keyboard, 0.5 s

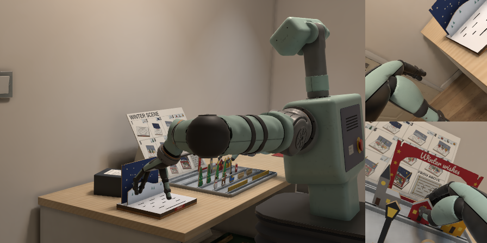R 199 464 2208, -56 82 -10, -67 -38 63, 8, tips 17 45 99, 18 66 106, 4 66 105. L -66 383 1393, 0 100 0, 86 -1 -51, 81, tips 13 10 103, 18 -89 104, 3 -90 105. Base. Camera 508, 0 13 99, 100 -4 0

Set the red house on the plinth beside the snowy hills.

R> x8 thumb 2 8 -6 index 0 -4 0 middle 0 -4 0
